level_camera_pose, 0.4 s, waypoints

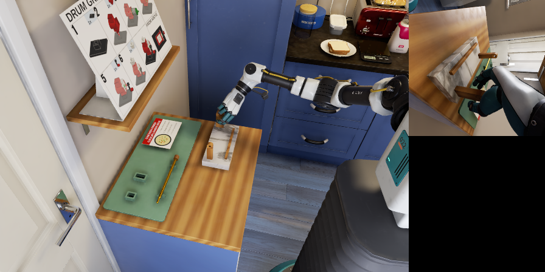R 71 896 1032, -62 77 14, -19 2 -98, 37, tips 15 21 124, 24 72 125, 7 73 125, -10 39 63, -22 39 57. Base. Camera 979, 0 70 72, 100 0 0
R518724508438577514481502402037t500500500i500500500m500500500r500500500l500500500 B500500500

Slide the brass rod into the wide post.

R519721508438577514481502402037r500500503l500500502
